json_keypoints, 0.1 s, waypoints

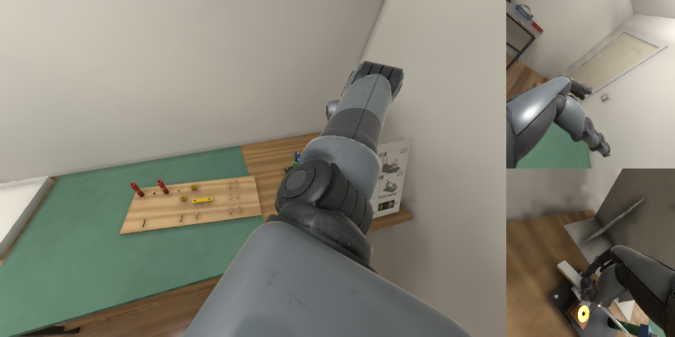R 100 -743 925, 19 6 -98, -89 43 -15, 14, tips 16 24 124, 25 64 125, 6 45 63, -14 43 56. L 486 277 1347, 74 -67 -2, -66 -74 11, 96, tips 17 13 122, 29 -106 123, 6 -107 125, -18 -107 121. Base. Head -57 48. Camera 94 -66 1477, 37 -56 -74, -83 -55 0
{"right": {"points": [77.4, -749.8, 1042.8, 115.4, -750.0, 927.7, 84.9, -735.4, 922.7], "thumb": [15.9, 24.2, 123.7], "index": [25.1, 64.4, 125.5], "middle": [5.6, 45.5, 63.4], "ring": [-13.6, 43.0, 56.4]}, "left": {"points": [396.2, 356.9, 1349.5, 447.2, 233.9, 1353.6, 523.9, 319.9, 1341.0], "thumb": [16.9, 12.7, 122.0], "index": [29.1, -106.0, 123.5], "middle": [5.6, -106.9, 124.6], "ring": [-18.0, -107.0, 121.0]}, "base": [0.0, 0.0, 0.000], "head": [-0.988, 0.832]}

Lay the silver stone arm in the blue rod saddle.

{"right": {"points": [77.2, -749.5, 1043.1, 120.2, -752.2, 928.9, 80.3, -733.1, 922.2], "thumb": [16.9, 18.2, 123.7], "index": [26.0, 74.5, 124.6], "middle": [5.6, 43.5, 70.4], "ring": [-13.6, 40.0, 62.4]}, "left": {"points": [396.3, 357.3, 1349.4, 447.3, 234.2, 1353.5, 524.1, 320.3, 1340.9]}, "head": [-0.986, 0.831]}
